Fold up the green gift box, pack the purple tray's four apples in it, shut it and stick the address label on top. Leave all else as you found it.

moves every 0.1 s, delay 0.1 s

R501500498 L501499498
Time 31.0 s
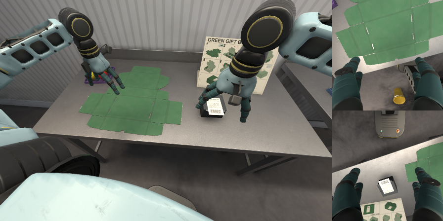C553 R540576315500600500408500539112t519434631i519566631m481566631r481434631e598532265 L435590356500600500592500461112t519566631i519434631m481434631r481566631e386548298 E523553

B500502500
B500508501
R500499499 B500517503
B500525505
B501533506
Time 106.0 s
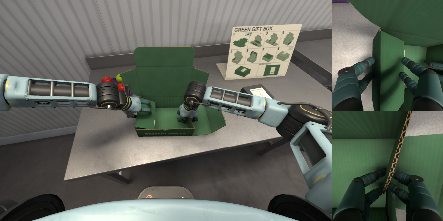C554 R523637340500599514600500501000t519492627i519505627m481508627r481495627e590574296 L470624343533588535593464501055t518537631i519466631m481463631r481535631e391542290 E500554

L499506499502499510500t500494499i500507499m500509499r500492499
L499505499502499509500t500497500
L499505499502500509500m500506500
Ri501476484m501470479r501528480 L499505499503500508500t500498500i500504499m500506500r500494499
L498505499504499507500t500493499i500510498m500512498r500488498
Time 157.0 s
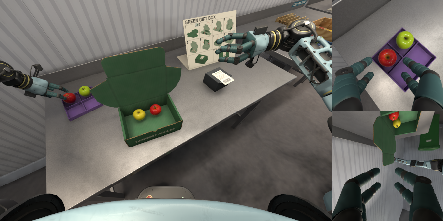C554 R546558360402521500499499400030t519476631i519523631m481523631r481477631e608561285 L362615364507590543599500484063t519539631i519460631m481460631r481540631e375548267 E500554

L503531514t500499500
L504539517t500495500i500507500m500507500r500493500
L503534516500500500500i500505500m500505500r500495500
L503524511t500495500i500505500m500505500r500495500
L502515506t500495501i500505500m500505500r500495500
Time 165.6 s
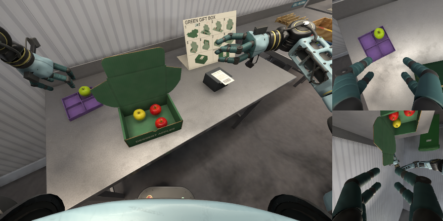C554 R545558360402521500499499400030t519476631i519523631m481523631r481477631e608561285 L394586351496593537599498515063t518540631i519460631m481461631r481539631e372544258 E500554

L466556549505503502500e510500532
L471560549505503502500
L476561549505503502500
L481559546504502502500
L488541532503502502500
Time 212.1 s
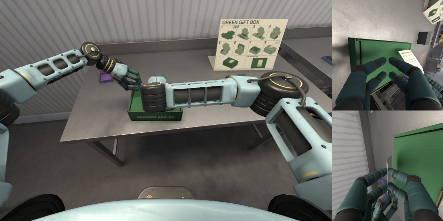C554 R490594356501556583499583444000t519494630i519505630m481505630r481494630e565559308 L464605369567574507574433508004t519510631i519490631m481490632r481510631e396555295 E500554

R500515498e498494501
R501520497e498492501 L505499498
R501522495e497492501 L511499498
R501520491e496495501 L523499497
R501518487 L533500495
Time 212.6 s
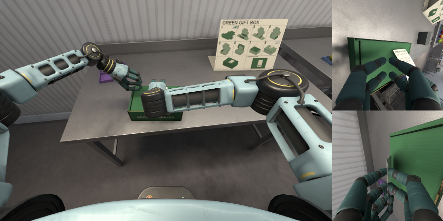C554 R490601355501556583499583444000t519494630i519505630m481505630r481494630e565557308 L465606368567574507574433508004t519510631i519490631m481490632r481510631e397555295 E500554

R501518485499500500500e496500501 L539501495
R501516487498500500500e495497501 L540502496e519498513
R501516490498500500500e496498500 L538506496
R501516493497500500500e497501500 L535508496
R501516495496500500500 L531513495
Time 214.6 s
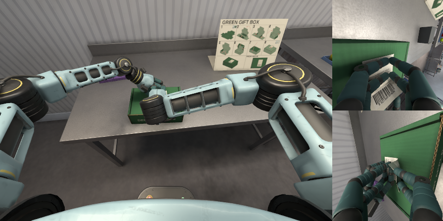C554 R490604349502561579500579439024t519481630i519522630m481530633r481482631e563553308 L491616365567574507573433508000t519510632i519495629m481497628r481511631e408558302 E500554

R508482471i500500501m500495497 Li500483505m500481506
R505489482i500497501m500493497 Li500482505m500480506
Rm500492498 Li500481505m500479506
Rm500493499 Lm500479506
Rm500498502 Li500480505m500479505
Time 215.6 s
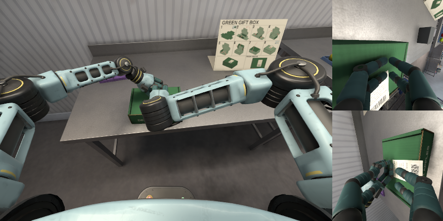C554 R492597341501561579499579439032t519476631i519524631m481524631r481476631e566550309 L491616366567574508573432508001t519510631i519493631m481492630r481510631e409558303 E500554

Li500478504
Li500478505
Li500477505m500477505
hold
R500503495500499500500t500502499i500497499m500497499r500502499 L499504498m500476506
R498509480502495500500t500506498i500492498m500492498r500508498e496493500 L499492498
R497516468504493500500t500501500i500499500m500499500r500501500e492486501 L493483496499499501500i500477505
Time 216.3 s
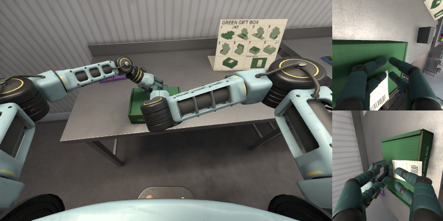C554 R492598339500561579500579439027t519479630i519521630m481521630r481479630e566550308 L491614366567574507573433508007t519510631i519487631m481488632r481510631e408558303 E500554

R496521465505494500500t500504499i500494499m500494499r500507499e481481501 L480482490500498501500
R495524470505496500500t500499501i500501501m500501501r500499501e475485501 L467485483500496500500i500489503m500487501
R496525476504497500500t500504499i500494499m500494499r500506499e473489500 L459491479500496500500i500504500m500497500
R497525482503498500500t500499501i500501501m500501501r500499501e475494500 L459495478500497500500i500516497m500514497
R499523487502498500500t500504499i500494498m500493498r500506498 L464502479i500518496m500519496
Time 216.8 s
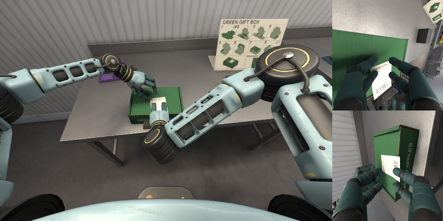C554 R491607327494555583504583445020t519481630i519517630m481517630r481483630e559544308 L480609360566574510573433511020t519510631i519473635m481470636r481510631e399554297 E500554

R500521492502499500500t500499501i500501501m500501501r500499501 L472507483m500517496
R500519496t500504499i500494499m500494499r500506499 L482512488i500507498
R500516499t500499501i500501501m500501501r500498501 L490515493
R500513500500499500500t500504498i500494498m500494498r500506498 L496517496m500502499
R501510501t500500501i500503501m500503501r500497501 L498516498
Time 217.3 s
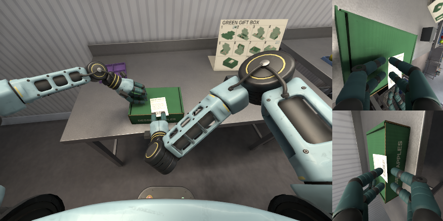C554 R490617325493553584505585447015t519483630i519514630m481514630r481486630e552548308 L470615355566574511573433512005t519510631i519489632m481489632r481510631e390555289 E500554

Ri500503501
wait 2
L502503499i500495502m500496502
Li500494503m500495502
Li500493503
Li500492503m500493503
Li500491504
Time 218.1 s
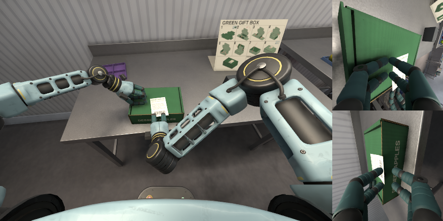C554 R490618325492553584505585447018t519483631i519517631m481517631r481483631e552549309 L470617355566574511573433512000t519510631i519494629m481493630r481510631e390556289 E500554

R502499499 Li500490504m500492503
Li500489504m500492503
Li500488504m500491503
R501500500
Li500487504m500490504
Rt500501500i500499500m500499500r500501500 Li500487504
R500501506t500504499i500496499m500495499r500504499 Li500486504m500490504
R499503514t500503500i500498500m500498500r500502500 Lm500489504
R499503519t500503499i500496499m500496499r500504499 Li500486505
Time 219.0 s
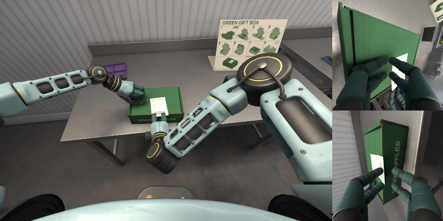C554 R490618327492553584505585447014t519485631i519515630m481514631r481485630e552549309 L470616355566574511573433511001t519510631i519492630m481492631r481510631e390556289 E500554

R499501519t500502501i500499501m500499501r500501501 Li500485505
R499498513t500505500i500497501m500496501r500503501 Lm500489504
R500496506i500497501r500503501 Li500484504m500488503
Rt500506500i500495500m500495500r500505500
R501498500t500505500i500495500m500494500r500505500 Li500484504
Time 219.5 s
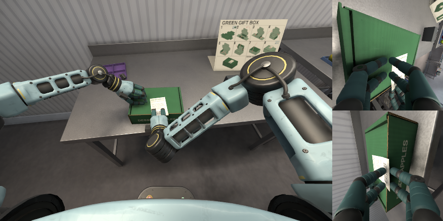C554 R489618333492553584505585447006t519490631i519512631m481511631r481488631e554548309 L470616355566574511573433511002t519510631i519492631m481491631r481510631e390556289 E500554

R500492502499500500500t500504500i500495500m500494500r500505500 Li500484504
R500483504498500500500t500501500i500499500m500498500e506486499 Li500483505
R499473509497500500500t500505498i500493497m500494497r500507497e510479498
R499468512496500500500t500510495i500486493m500487493r500513493 Lm500488504
R498465516494500500500t500513493i500481490m500481489r500518490 Li500482505
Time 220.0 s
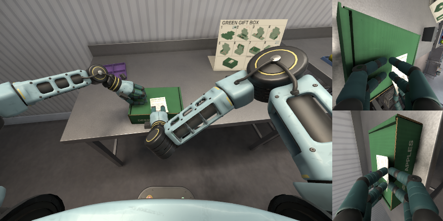C554 R489611335492555583505583445000t519495631i519508631m481507631r481493631e557542309 L470616355566574511573433511002t519510631i519491630m481491631r481510631e390556290 E500554

R498465518494500500500r500517490
R498464519493500500500t500511494
R497467521494500499500
R497476517495500500500 Lm500488504
Li500482505
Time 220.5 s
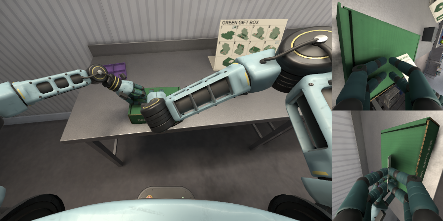C554 R488597343493563577506578437000t519496630i519507631m481505630r481494630e563534307 L470616356566574511573433511003t519510631i519491631m481490631r481510631e390556290 E500554

hold
Li500481505m500487503
Li500481504
hold
hold
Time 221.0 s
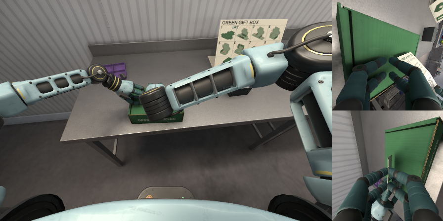C554 R488595344493564576506577436000t519496630i519507631m481505630r481494630e563534307 L470616356566574511573433511003t519510631i519491631m481490631r481510631e390556290 E500554

R500500500
Li500481505
Li500480505
R500501500
hold
hold
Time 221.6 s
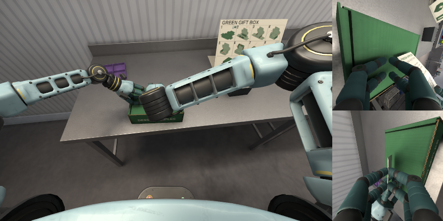C554 R488595344493564576506577436000t519496630i519507631m481505630r481494630e563534307 L470616356566574511573433511003t519510631i519491631m481490631r481510631e390556290 E500554

hold
R502500510500503499500 L500497498
R503500518500507499500 L500489499499500501500
R504501522500508500500e492501501 L500483501499501503500m500489503
R503503519500508500500 L500481505499502507500m500494502
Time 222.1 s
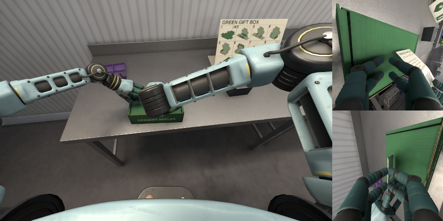C554 R488595348497564576503577436000t519496630i519507631m481505630r481494630e562534306 L470613355566575511574433512011t519510631i519483634m481482633r481510631e389555289 E500554

R504506515500507500500 L501481510498504512500i500493501m500506499
R504511510501505500500 L504483514498505515500i500510498m500510498
R503515501502503500500 L507487515498504516500i500516496m500510497
R502518492504501500500 L512490513498504516500i500515496
R501519486504501500500 L516493510499503515500
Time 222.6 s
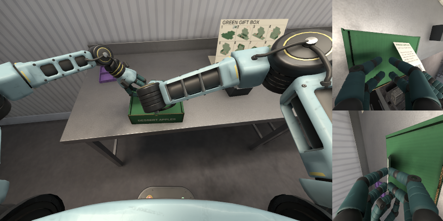C554 R490600353503564577498577436000t519496630i519507631m481505630r481494630e559536307 L471607360551586505585448509010t519510631i519484633m481488632r481510631e396549295 E500554

R500519484504500500500 L520496508499503514500
R500520486503500500500 L525500505500503513500
R500520488 L529503504500503512500e540492518
R500518490 L531507503500503510500e540493515
R501516492 L530510502500502508500e538498513
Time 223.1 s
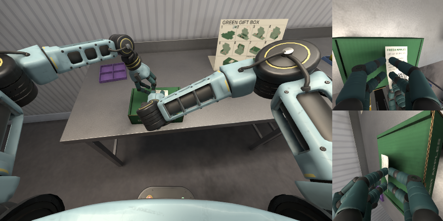C554 R489608347504560580498580440000t519496630i519507631m481505630r481494630e556541308 L480607363533594501594467505004t519510631i519489631m481489631r481510631e412544303 E500554

R501514494499500500500 L527513501500501506500
R500512496498500501500 L523516501501500504500
R500507497498500501500 L516522500
Rt500508496i500486493m500487494r500512494 L509526500
R500500499499500500500t500503499i500495498m500496498r500504498 L503520499500500500500
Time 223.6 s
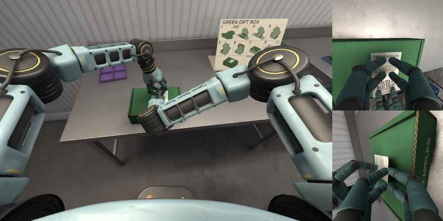C554 R489614345503561579497579439000t519495630i519507631m481505631r481494630e555545308 L490615364526597501596474504003t519510631i519491630m481490631r481510631e425546308 E500554

R500499500t500499500i500501500m500501500r500499500 L501512498
R500497501t500497500i500503500m500503499r500496500
R501496502t500500499i500500499m500499499r500499500 Li500494504m500495503
R501496502t500499500i500502500m500501499r500498500 Li500493504
R501496502t500494500i500506500m500505499r500494500 Li500492505m500494504
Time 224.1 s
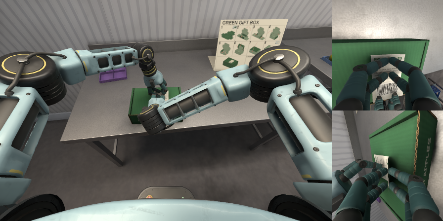C554 R490613347504562579497579438000t519493630i519509631m481509631r481492630e556544309 L490616365526597502596474504000t519510631i519495628m481494629r481510631e426547309 E500554

R501496503t500490500i500509500m500509499r500492500 Li500491505m500493504
R501496503t500492500i500507500m500509499 Li500490505m500492504
R501497502 Li500489505m500491504
R501498501m500504500r500498501 Li500488505m500491504
Rt500499500 Li500487505m500490504
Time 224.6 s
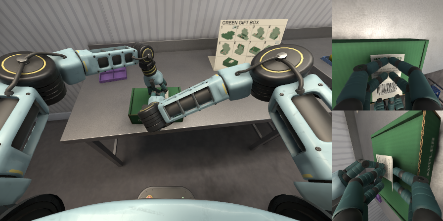C554 R489612348503562579497579438018t519484631i519518631m481519631r481484630e556544309 L490616365526597502596474504000t519510631i519494629m481493630r481510631e426547309 E500554

Rm500501500 Lm500489505
Li500486506
Rm500500501 Li500485506m500489505
Rm500499501 Lm500488505
Ri500498500m500498500 Li500485505m500488504
R502500501m500497500 Li500484505
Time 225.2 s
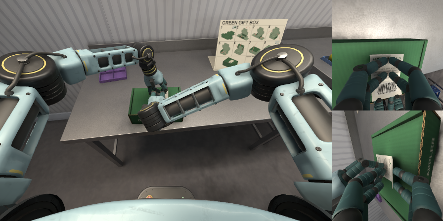C554 R489612348503562579497579438019t519483631i519518631m481520631r481483631e556544309 L490616365526597502596474503001t519510631i519493630m481492631r481510631e426547309 E500554

Ri500499500 Lm500488504
Li500484505
Li500483505m500488504
Lm500487504
Li500483505
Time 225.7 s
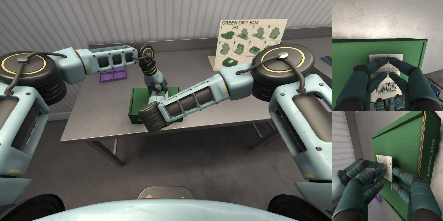C554 R490611348503562579497579438018t519483631i519517631m481517631r481483631e556544309 L490616366526597502596474503002t519510631i519492631m481491631r481510631e426547309 E500554

R500499498t500498501i500502500m500502500r500498500 Li500482505
R500499493
R500498489t500497500i500503500m500503500r500497500e496495499 Li500482505m500487504
R500498487e496494499
R500499489e498498500 Li500482505
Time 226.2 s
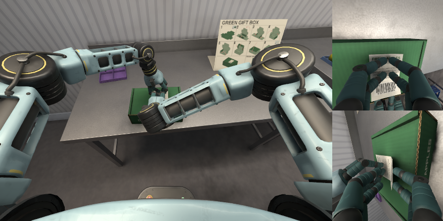C554 R489611345503562579497579439023t519481631i519519631m481519631r481481631e555542309 L490615366526597502596474503002t519510631i519491631m481490631r481510631e426547309 E500554

Re499500500 Li500481505
hold
R501500500
Li500481505m500487504
hold
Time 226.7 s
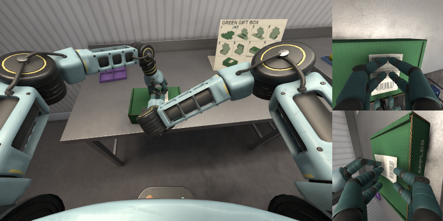C554 R489610343503562579497579438024t519480631i519520631m481520631r481480631e555542309 L490615366526597502596474503003t519510631i519491631m481490631r481510631e426547309 E500554

R503497495t500497500i500503500m500503500r500497500 L500503499i500480505
R509492485 L500489499
R518486477t500495500i500505500m500505500r500494500 L501480492
R525480475 L504478480m500493502
R531479477t500494500i500506500m500506500r500494500 L507484469i500504499m500506498
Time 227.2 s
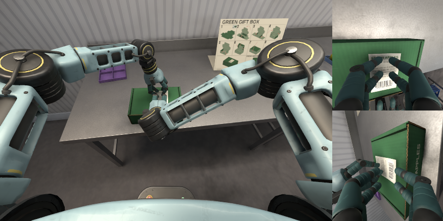C554 R492608338503562578497578438031t519476631i519523631m481523631r481477632e558540307 L491613364526597501597474503016t519510631i519477635m481480634r481510631e425545307 E500554

R534481483t500496500 L508495465i500514497m500510497
R533486490t500494500i500506500m500506500r500494500 L506505472i500515496m500510497
R527490496t500496500 L504513484i500511497m500506498
R518494499t500494500i500506500m500506500r500494500e516491494 L501518493
R509497499t500496500e507494497 L500522497
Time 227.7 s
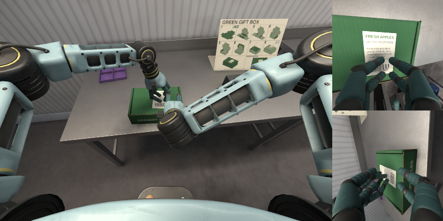C554 R505601332503562579497579438045t519469631i519530631m481530631r481469632e571535305 L493611353526597501596474503007t519510631i519487632m481489632r481510631e420541306 E500554

L499519498
hold
hold
Li500496502m500497501
L502506499i500495502m500496502
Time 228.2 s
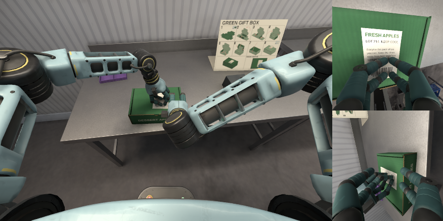C554 R508600332503562579497579438053t519465631i519535631m481534631r481466632e573534305 L493617353526596501596474503000t519510631i519494629m481493630r481510631e420544307 E500554

Li500494503m500495502
R504499502500499500500t500495500i500506500m500506500r500494500 L502498499t500504500i500489503m500490502r500503500
R509497506500498500500 L502485499i500488503m500489503
R517493510500496500500t500489500i500511500m500511500r500489500 L494470499500500498500t500511500i500479502m500481502r500511500
R526489513499494500500t500491500i500509500m500509500r500491500 L479458498500500495500t500515500i500479500m500482500r500515500
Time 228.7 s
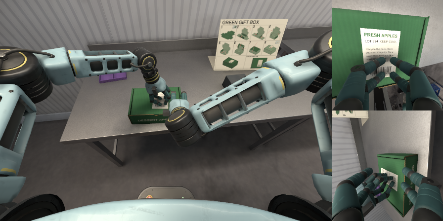C554 R509600333502562578498579438063t519461631i519539631m481539631r481461632e575533304 L493614352526597501596474503012t519513631i519485631m481485632r481513631e420543306 E500554

R534486516498492500500t500491500i500510500m500510500r500490500 L462455496500500491500t500509499i500492499m500492499r500510499
R539485518497491500500t500483500i500518500m500518500r500482500 L449457496500500489500t500515499i500488499m500487499r500516499
R542485518497491499500t500484501i500520500m500520500r500480500e558496458 L442461496500500488500t500523500i500480500m500479500r500524500e446497469
R543485516497491499500t500487500m500515499r500485499e554499454 L438466496500500488500t500533500i500469500m500469500r500534500e449501465
R544485513498491499500t500494499i500507499e550505451 L436471494500500487500t500527500i500472500m500471500r500529501e453505462
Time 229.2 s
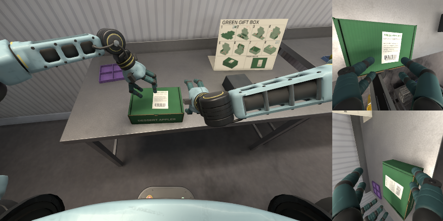C554 R525594341493565576507576435108t519438632i519562632m481562632r481438632e597530291 L475596352540592502592460504065t519541632i519460632m481460632r481538632e402539298 E500554

R544485511498490500500e546517449 L434475493500500487500t500516500i500479499m500479499r500522499
R536487509499492500500e536520458 L446481493500500490500t500509499
R522492505499495500500 L467489495m500495499
hold
hold
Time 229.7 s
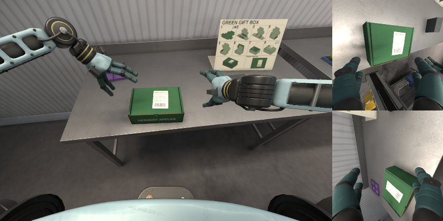C554 R540589345484567572515574435112t519434631i519566631m481566631r481434631e615536272 L453587350553585503585447504112t519565631i519434631m481435631r481565631e385541283 E500554

L499500500t500501500
hold
hold
L500499498
R499499498 L500499498
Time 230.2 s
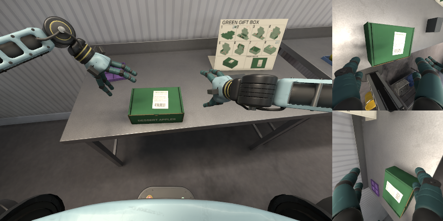C554 R540589345484567572515574434112t519434631i519566631m481566631r481434631e616536272 L453587350553585502585447504112t519566631i519434631m481434631r481566631e385541283 E500554

R499499498
hold
hold
hold
hold
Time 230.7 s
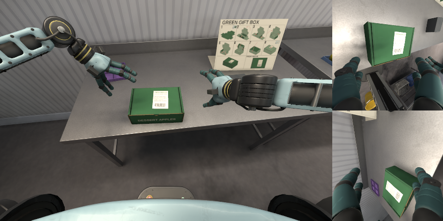C554 R540589345484567572515574434112t519434631i519566631m481566631r481434631e616536272 L453587350552585502585447504112t519566631i519434631m481434631r481566631e385541282 E500554

hold
hold
hold
hold
hold
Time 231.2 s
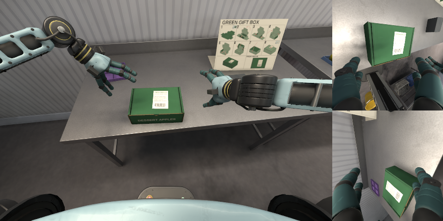C554 R540589345484567572515574434112t519434631i519566631m481566631r481434631e615536272 L453587350552585502585447504112t519566631i519434631m481434631r481566631e385541282 E500554

done
